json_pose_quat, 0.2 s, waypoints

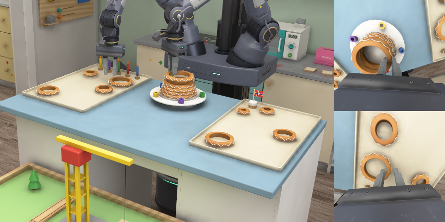R 457 -300 52, 0 1 -100, 34 -94 0, 26. L 440 -12 113, 0 0 -100, -46 -89 0, 13. Base. Camera 2039 865 704, -80 -45 -39, -50 86 5
{"right": {"position": [0.457, -0.300, 0.052], "rotation": [0.003, -0.985, -0.175, -0.002], "gripper": 0.026}, "left": {"position": [0.440, -0.012, 0.113], "rotation": [0.001, 0.972, -0.237, -0.002], "gripper": 0.013}, "base": [0.000, 0.000, 0.000]}

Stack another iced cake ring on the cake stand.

{"right": {"position": [0.457, -0.300, 0.045]}, "left": {"position": [0.440, -0.012, 0.110], "gripper": 0.009}}
